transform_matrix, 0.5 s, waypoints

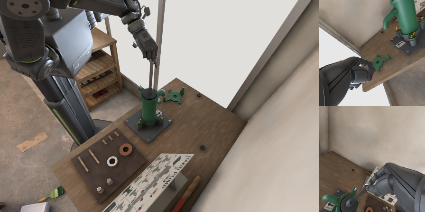R 483 -73 482, 11 13 -99, 74 -67 0, 0, tips 13 35 104, 15 42 105, 5 38 53, -9 36 47, -18 35 43. L 429 286 203, 0 0 -100, -91 42 0, 0, tips 28 -65 80, 24 -89 104, 5 -34 54, -8 -31 49, -19 -32 46. Base. Camera 562 -610 839, -3 64 -77, 99 14 7
right matrix: 0.663 0.740 0.114 0.483 0.728 -0.673 0.129 -0.073 0.172 -0.003 -0.985 0.482; gripper: 0.000; thumb: 0.013 0.035 0.104; index: 0.015 0.042 0.105; middle: 0.005 0.038 0.053; ring: -0.009 0.036 0.047; little: -0.018 0.035 0.043
left matrix: -0.421 -0.907 0.001 0.429 -0.907 0.421 -0.001 0.286 0.000 -0.001 -1.000 0.203; gripper: 0.000; thumb: 0.028 -0.065 0.080; index: 0.024 -0.089 0.104; middle: 0.005 -0.034 0.054; ring: -0.008 -0.031 0.049; little: -0.019 -0.032 0.046
base: 0.000 0.000 0.000

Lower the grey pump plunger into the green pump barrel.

right matrix: 0.663 0.740 0.114 0.480 0.728 -0.673 0.130 -0.069 0.173 -0.003 -0.985 0.382; thumb: 0.018 0.052 0.096; index: 0.017 0.027 0.097
left thumb: 0.028 -0.065 0.079; index: 0.024 -0.093 0.102; ring: -0.008 -0.031 0.050; little: -0.018 -0.032 0.047
